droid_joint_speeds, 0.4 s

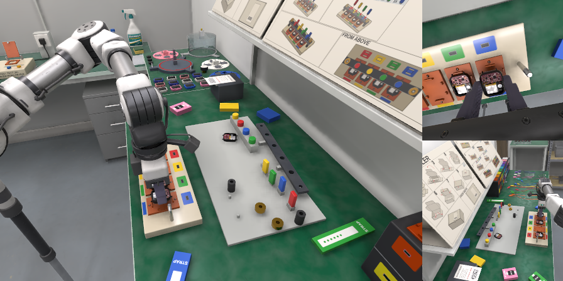R joints -43 108 85 125 73 83 -81, 603 -143 63, 1 0 -100, -2 -100 0, 37. Torso joints 573. Base. Camera 601 -566 506, 23 77 -59, 95 -30 -2

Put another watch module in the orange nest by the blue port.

[0.01, -0.02, 0.03, -0.02, 0.00, 0.00, 0.01, 0.70, 0.000, 0.000, 0.000, 0.000]
